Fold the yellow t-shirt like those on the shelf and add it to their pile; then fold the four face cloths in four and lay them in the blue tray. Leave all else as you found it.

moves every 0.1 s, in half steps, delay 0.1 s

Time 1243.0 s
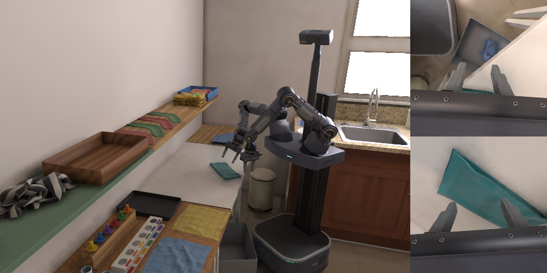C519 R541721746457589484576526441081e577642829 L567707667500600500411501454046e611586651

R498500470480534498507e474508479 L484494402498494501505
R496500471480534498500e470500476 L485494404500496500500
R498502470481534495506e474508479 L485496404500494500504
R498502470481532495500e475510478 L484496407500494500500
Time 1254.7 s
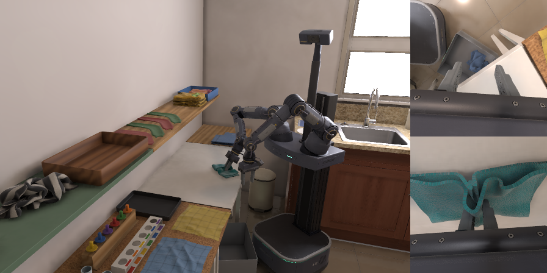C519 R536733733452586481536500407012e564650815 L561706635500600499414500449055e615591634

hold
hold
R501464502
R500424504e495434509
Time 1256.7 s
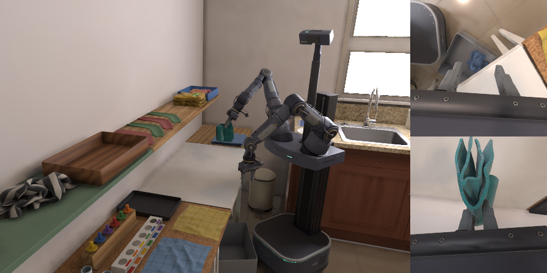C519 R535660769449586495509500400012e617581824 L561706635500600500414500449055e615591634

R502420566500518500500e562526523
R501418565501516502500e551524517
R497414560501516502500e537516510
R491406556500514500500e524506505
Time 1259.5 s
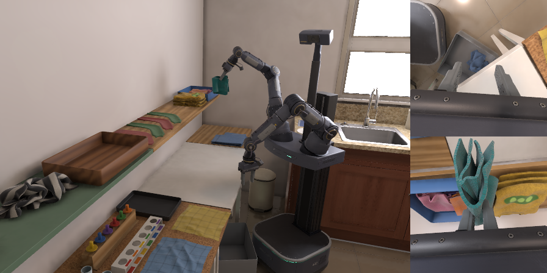C519 R528587813451586514473500404012e624574819 L561706635500600499414500449055e615591634

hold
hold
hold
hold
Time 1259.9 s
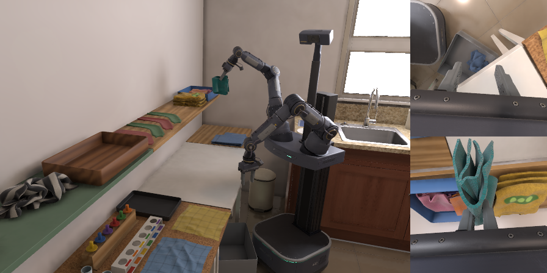C519 R528587813451586514473500404012e624574819 L561706635500600499414500449055e615591634

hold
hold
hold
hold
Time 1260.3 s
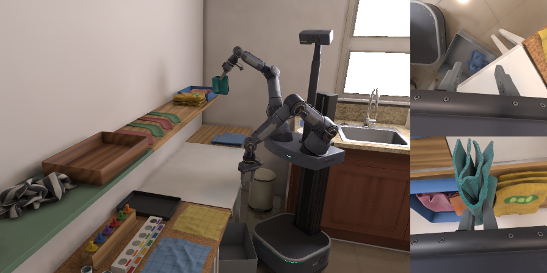C519 R528587813451586514473500404012e624574819 L561706635500600499414500449055e615591634

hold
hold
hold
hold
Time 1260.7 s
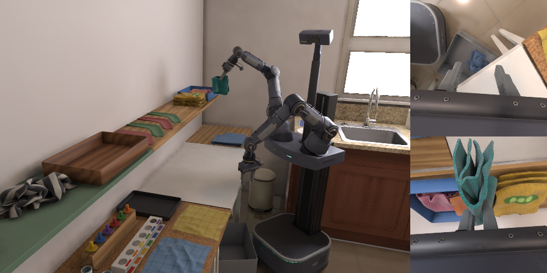C519 R528587813451586514473500404012e624574819 L561706635500600499414500449055e615591634

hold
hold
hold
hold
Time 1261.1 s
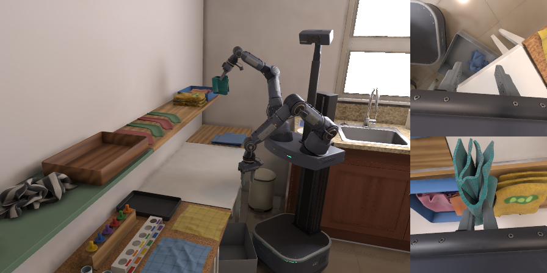C519 R528587813451586514473500404012e624574819 L561706635500600499414500449055e615591634

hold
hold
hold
R482490534501502506500
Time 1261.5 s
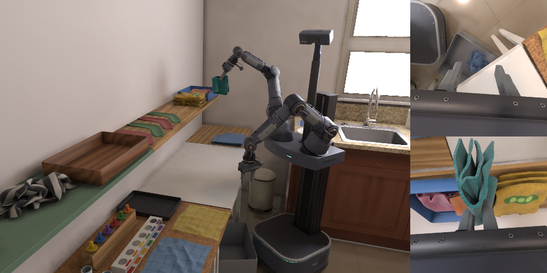C519 R528587813451586514473500404012e624574819 L561706635500600499414500449055e615591634

R460484569503502512500
R447480590504500516500e472508505
R446478588504500516500e465512509
R444478589504500516500e458514509
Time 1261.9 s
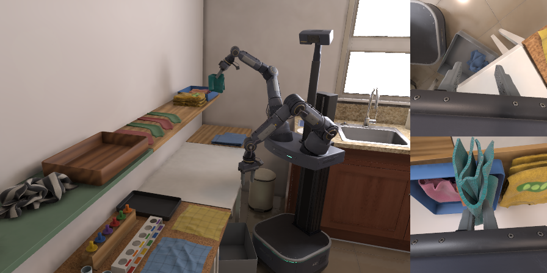C519 R516583831443581516472499404012e619576819 L561706635500600499414500449055e615591634

R447480584504502516500e453514507
R440490567
R428502550502502506500
R421506538
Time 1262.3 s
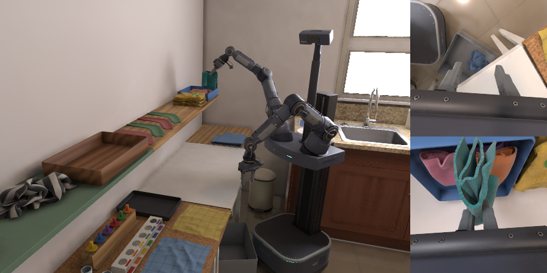C519 R505582843439577517472499404012e606579820 L561706635500600499414500449055e615591634

R422508536
R431506532
R442506527
R453508522
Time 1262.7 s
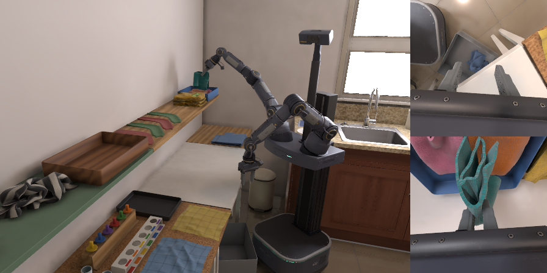C519 R489584851438577517472499404012e585584814 L561706635500600499414500449055e615591634

R473520518498500501500
R494532518496500502500
R509538520494500502500
R512536517494500502500
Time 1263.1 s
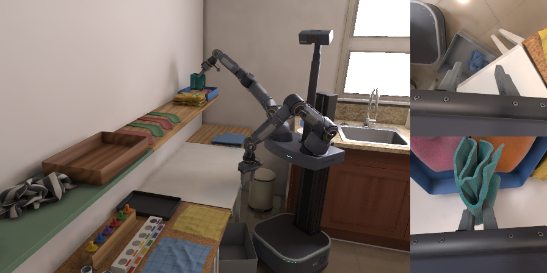C519 R487590854438577516472497404012e582587815 L561706635500600499414500449055e616591634

R508522508
hold
hold
R504498498
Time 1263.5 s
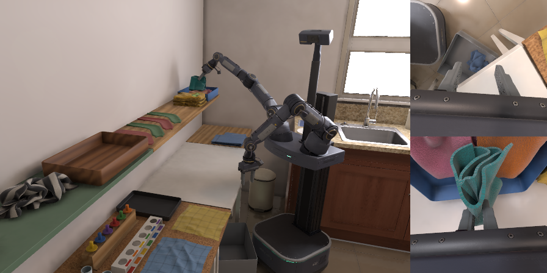C519 R487593855438577515472496404012e584589817 L561706635500600499414500449055e616591634

hold
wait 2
R506498499
hold
R504498500
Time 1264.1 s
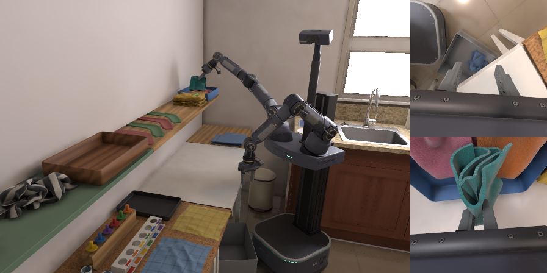C519 R487594855438577515472496404012e585589818 L561706635500600499414500449055e615591634

hold
hold
hold
hold
R508510509494502502500
